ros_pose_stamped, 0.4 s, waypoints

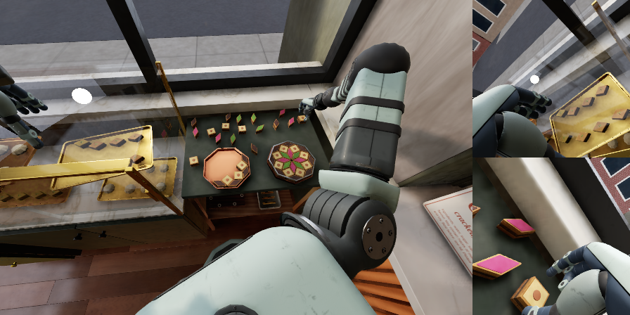R 471 -609 39, 0 -2 -100, 95 -30 0, 28, tips 13 11 105, 13 67 105, 6 36 62, -8 34 55. L 471 164 393, 0 0 -100, -100 0 0, 81, tips 13 10 103, 18 -89 104, 3 -89 105, -11 -90 102. Base. Head -30 58. Camera 114 -37 616, 46 -26 -85, -50 -87 0
right_pose: {position: {x: 0.4711, y: -0.6088, z: 0.0389}, orientation: {x: 0.807, y: 0.591, z: -0.007, w: 0.007}}
right_gripper: {position: 0.0278}
right_thumb: {thumb_x: 0.0129, thumb_y: 0.0114, thumb_z: 0.1045}
right_index: {index_x: 0.0128, index_y: 0.0674, index_z: 0.1053}
right_middle: {middle_x: 0.0056, middle_y: 0.0362, middle_z: 0.0620}
right_ring: {ring_x: -0.0083, ring_y: 0.0339, ring_z: 0.0551}
left_pose: {position: {x: 0.4710, y: 0.1644, z: 0.3930}, orientation: {x: -0.707, y: 0.707, z: 0.002, w: 0.000}}
left_gripper: {position: 0.0806}
left_thumb: {thumb_x: 0.0126, thumb_y: 0.0103, thumb_z: 0.1033}
left_index: {index_x: 0.0178, index_y: -0.0890, index_z: 0.1043}
left_middle: {middle_x: 0.0033, middle_y: -0.0895, middle_z: 0.1053}
left_ring: {ring_x: -0.0106, ring_y: -0.0901, ring_z: 0.1021}
base: {forward: 0.0000, left: 0.0000, turn_left: 0.000}
head: {pan: -0.522, tilt: 1.014}

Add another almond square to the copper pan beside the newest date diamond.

right_pose: {position: {x: 0.4723, y: -0.6132, z: 0.0375}, orientation: {x: 0.821, y: 0.572, z: -0.002, w: 0.005}}
right_gripper: {position: 0.0281}
right_thumb: {thumb_x: 0.0130, thumb_y: 0.0111, thumb_z: 0.1045}
right_index: {index_x: 0.0128, index_y: 0.0676, index_z: 0.1053}
right_middle: {middle_x: 0.0056, middle_y: 0.0362, middle_z: 0.0621}
right_ring: {ring_x: -0.0084, ring_y: 0.0338, ring_z: 0.0542}
left_pose: {position: {x: 0.4709, y: 0.1654, z: 0.3928}, orientation: {x: -0.707, y: 0.707, z: 0.001, w: 0.000}}
base: {forward: 0.0002, left: -0.0007, turn_left: 0.001}
head: {pan: -0.522, tilt: 1.003}
